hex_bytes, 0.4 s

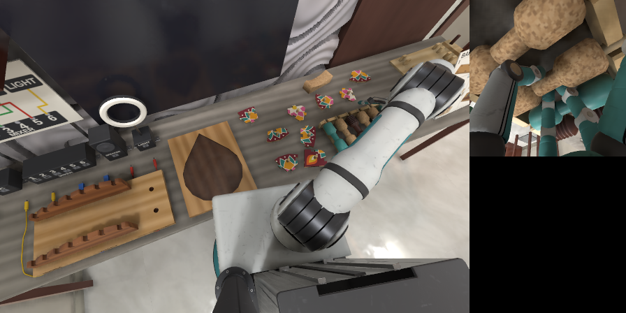R 674 807 575, 8 100 3, 93 -9 35, 20, tips 0 -18 146, 115 -37 127, 9 15 152, -10 15 152, -112 -36 129. Base. Camera 844, 0 90 43, 100 0 0

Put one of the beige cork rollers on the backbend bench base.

8087E35E7800800800F6A800800800800800800800800800800800800800800800800800800
